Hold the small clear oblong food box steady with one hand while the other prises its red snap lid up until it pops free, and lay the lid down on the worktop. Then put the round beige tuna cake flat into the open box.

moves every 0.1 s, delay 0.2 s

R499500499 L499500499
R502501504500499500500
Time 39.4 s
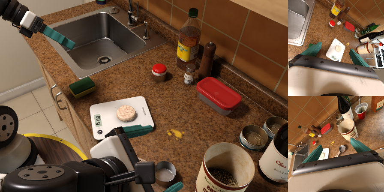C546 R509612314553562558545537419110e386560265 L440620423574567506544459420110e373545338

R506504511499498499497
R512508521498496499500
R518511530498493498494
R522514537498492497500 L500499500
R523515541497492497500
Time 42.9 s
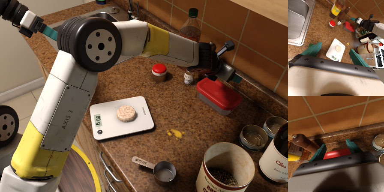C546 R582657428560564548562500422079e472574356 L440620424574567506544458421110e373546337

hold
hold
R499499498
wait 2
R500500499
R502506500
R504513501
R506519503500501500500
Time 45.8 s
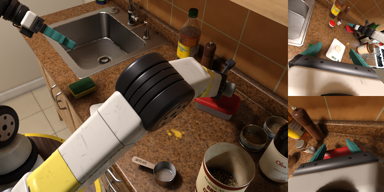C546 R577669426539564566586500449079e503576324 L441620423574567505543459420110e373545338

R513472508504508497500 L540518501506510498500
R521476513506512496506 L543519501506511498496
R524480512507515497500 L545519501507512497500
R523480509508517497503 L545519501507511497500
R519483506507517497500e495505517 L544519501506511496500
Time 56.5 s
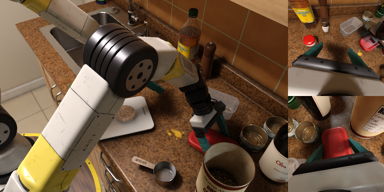C546 R564683365542584465436500423097e489571337 L509659418561577518522505403100e403548387

L458515467494499514500
L464513468494501512500
L471510473495501510500
L480507481496501508500
R499502500501500501513 L487504487497501505500
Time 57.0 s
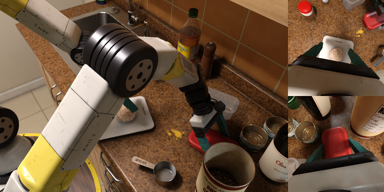C546 R564683365542584465436500423097e489571337 L488666403542590513525502403100e395546383

L494501493498501502500
L498500498
hold
hold
hold
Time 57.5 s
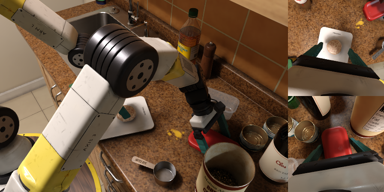C546 R564684365542584465436500423110e490571338 L483668399537593509523500403100e394545381

R499499499
hold
hold
R499492499 L502506502500500500497
R499483499 L505514504
R500473500 L506520505500499500500
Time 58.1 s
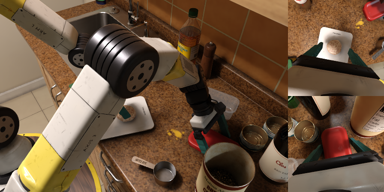C546 R564684365541584466436500423110e490571337 L484668399537593509523500403100e394545381

R501464500500498500500 L505523505
R503457500499494498500 L502520502
R506453500497491496500 L500514500
R507452500496489495500 L499509499
R507451500497488495500 L499507499
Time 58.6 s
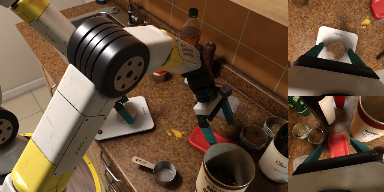C546 R565665365545583468441500419110e485564331 L487679401536593509524500403097e403549391

R500452496497487494500
R491455491497486493500
R480463485497486493500
R472471480498487494500
R466478477498488495500
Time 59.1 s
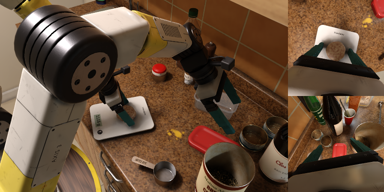C546 R565639363561575476464501407110e474553318 L487681401537593509524500403097e406550391

R462484476498489495500
R462488477499491495500
R464489477499492496500
R469491480499493497500
R474493484500494498500
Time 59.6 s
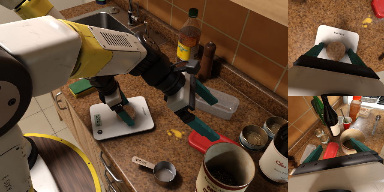C546 R545629350573568489485500401110e455544294 L487681401537593509524500403097e406550391

R481496489500496498500
R488497492500498499500
R494498495
hold
hold
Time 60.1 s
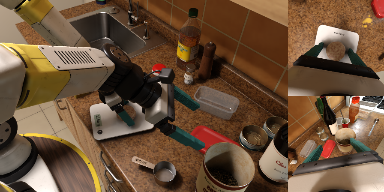C546 R534626344576565496494501400110e444543279 L487681401537593509524500403097e406550392

hold
L499502500500500501460
hold
hold
hold
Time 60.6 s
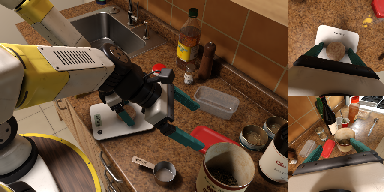C546 R534627344576565495493500400110e443544278 L487681401536593509524500403097e406550392

hold
hold
L502499500500499500500
L508494501500497500500
L517485502501495499500
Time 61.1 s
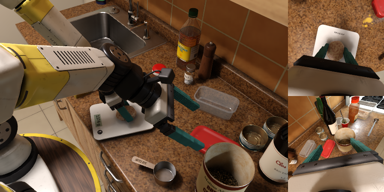C546 R534627344576565495493500400110e443544278 L486681401536593509524500403058e406550392

L525476503501493499500
L533471504500491500500
L539472505500489500500
L543478506500488500500
L545486506500488500500
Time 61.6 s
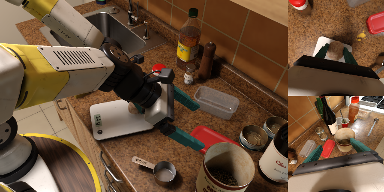C546 R534626344576565495493500400110e443544278 L500671403534593513536500407058e408550392

L547493507501487500500
L548497507501487499500
L548499506501487499500
L548500507501487499500
L548500507501487499497
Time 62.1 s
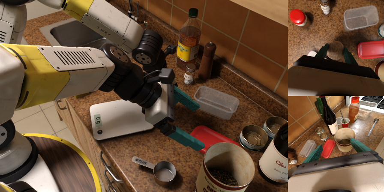C546 R534627344576565495493500400110e443544278 L527666407530593521558500419058e427558396

L548500507500486499496
L547500506500487499509
L546500507501487500500
L542500506501488500500
L528500503501493499500
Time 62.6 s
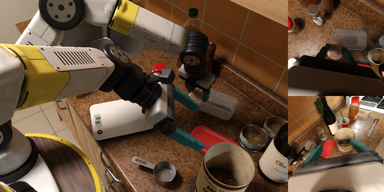C546 R534627344576565495493500400110e443544278 L554666411523593528577500436055e452573395

L510499502
hold
L499498500500500499500
L499499500
L499499500
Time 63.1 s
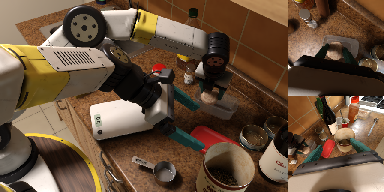C546 R534626344576565495493500400110e443544278 L564667412520593531583501444058e464584391

L504498501500499499500
L511497501501497499500
L514498501501496499500
L512499502500496500500
L507499502
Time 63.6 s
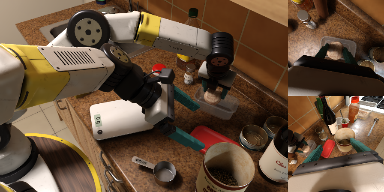C546 R534627344576565495493500400110e443544278 L568666412520593532584500446058e466587390

hold
hold
hold
hold
hold
hold
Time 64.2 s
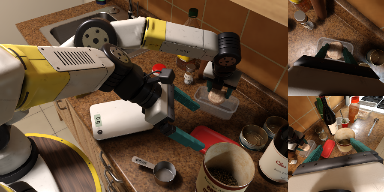C546 R534627344576565495493500400110e443544278 L571666413519593532586500449058e470591388

L498499501
hold
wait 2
L498508499
L499517498
L499524499
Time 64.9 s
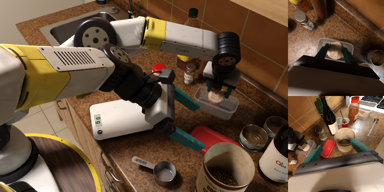C546 R534627344576565495493500400110e443544278 L570666413519593532586500449057e470591388

L498527500
L498524500
L499518500
L499514500
L498512499500500500526
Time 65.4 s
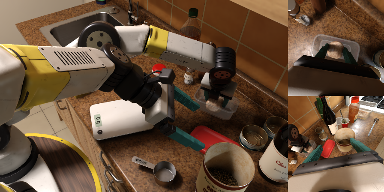C546 R534627344576565495493500400110e443544278 L570679413519593532586500449058e471595390

L498507499
hold
hold
hold
hold
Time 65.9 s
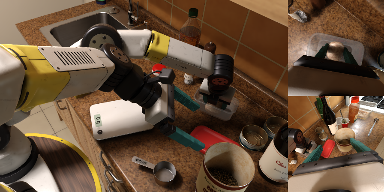C546 R534627344576565495493500400110e443544278 L570684413519593532586500449062e472597390

hold
hold
L499490499
L499482498500500499466
L497481496
L495485494500500500460
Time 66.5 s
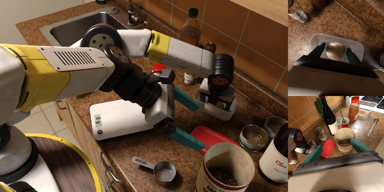C546 R534627344576565495493500400110e443544278 L570683413519593532586500449084e472596390

L494491493500500500460
L494499493500500500460
L496505496500500500476
L498509498
L499510500
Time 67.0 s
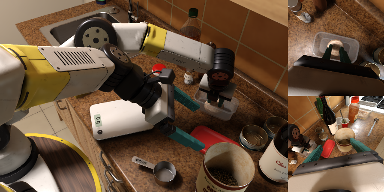C546 R534627344576565495493500400110e443544278 L569677410520593532586500449019e470591389

L499508500500500500505
hold
L499500501500500500508
L502494506
L505489511
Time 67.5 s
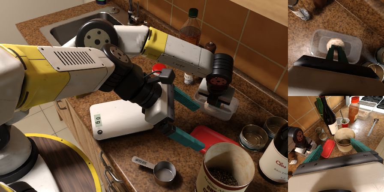C546 R534627344576565495493500400110e443544278 L568681409520593532586500449016e470593389

L507494514
L506502513
L503507508
L500508502
L499505500
